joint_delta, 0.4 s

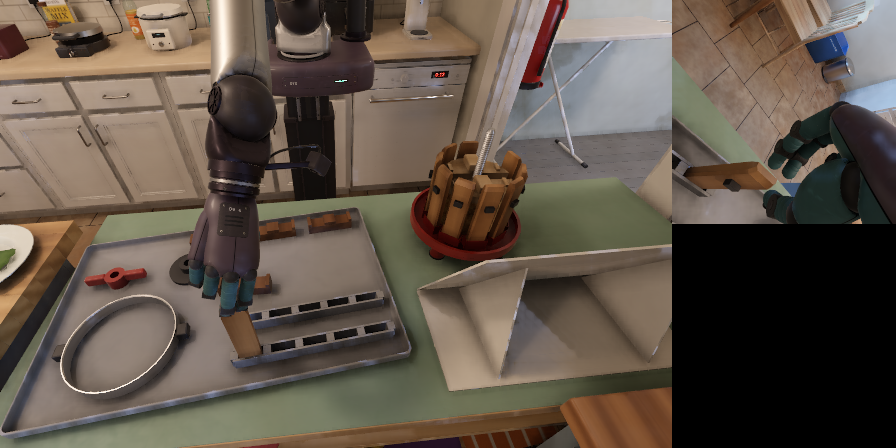R joints 17 54 15 74 -56 19 24, 735 -121 1041, 2 -33 -94, 100 10 -1, 17, tips 15 31 124, 24 63 125, 6 63 126, -10 40 66, -21 39 59. Torso joints 830. Base. Camera 1012 1 1415, -73 5 -68, 9 100 -2

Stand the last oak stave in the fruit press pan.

R498517496479497496494500t500501500i500500500m500500500r500500500l500500500
